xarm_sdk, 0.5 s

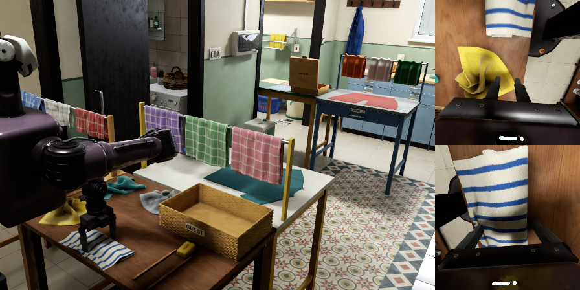R 296 0 20, 0 0 -100, 100 1 0, 109. L 271 231 102, 0 0 -100, -100 0 0, 31. Base. Camera -409 -1050 839, 75 56 -34, 61 -79 3
right.set_servo_cartesian([296.2, 0.2, 20.1, 179.8, -0.1, 90.5])
right.set_gripper_position(843)
left.set_servo_cartesian([270.8, 231.5, 101.8, -179.8, -0.3, -89.9])
left.set_gripper_position(237)
base.move(0.0, 0.0, 0.0)

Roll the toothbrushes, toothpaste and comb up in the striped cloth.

right.set_servo_cartesian([302.6, 0.5, 17.8, 179.8, 0.0, 90.5])
right.set_gripper_position(703)
left.set_servo_cartesian([270.9, 231.4, 101.7, -179.8, -0.2, -89.9])
base.move(-0.1, 0.0, 0.0)
